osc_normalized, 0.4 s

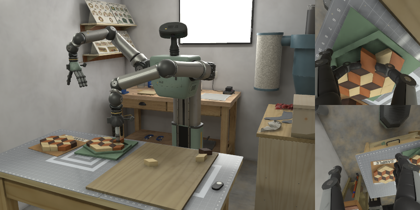R 445 -534 1273, 0 0 -100, 0 100 0, 126, tips 0 -75 145, 23 74 147, 0 74 147, -23 74 147. L 571 -62 1010, 0 0 -100, 73 69 0, 29, tips 0 26 129, 23 -86 141, 0 -21 131, -23 -85 142. Base. Camera 1684 994 1570, -80 -56 -23, -57 82 -2

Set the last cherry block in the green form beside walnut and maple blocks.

[0.000, 0.000, 0.000, 0.000, 0.000, 0.000, -1.00, 0.000, 0.000, 0.000, 0.000, 0.000, 0.000, 0.000, 0.000, 0.000, 0.000, 0.000, 0.000, 0.004, -0.009, -0.049, 0.000, 0.000, 0.000, 0.77, 0.000, 0.000, 0.000, 0.000, 0.000, 0.000, 0.000, 0.000, 0.000, 0.000, 0.000, 0.000, 0.000, 0.000, 0.000]
